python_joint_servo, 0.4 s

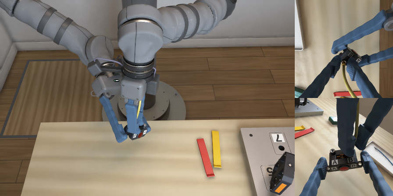R joints 81 21 -119 93 1 -49 93, 677 42 78, 80 47 -37, 60 -62 51, 72. L joints 63 5 -43 65 83 -125 160, 686 50 126, 20 -7 -98, -96 19 -21, 13. Camera 1055 113 698, -62 -5 -78, -6 100 -2
right.servo_j([1.421, 0.358, -2.076, 1.616, 0.013, -0.861, 1.619])
right.gripper.move(0.072)
left.servo_j([1.091, 0.081, -0.749, 1.137, 1.445, -2.187, 2.798])
left.gripper.move(0.013)

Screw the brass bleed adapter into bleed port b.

right.servo_j([1.421, 0.359, -2.076, 1.617, 0.014, -0.861, 1.619])
right.gripper.move(0.062)
left.servo_j([1.092, 0.079, -0.746, 1.135, 1.445, -2.191, 2.859])
left.gripper.move(0.000)
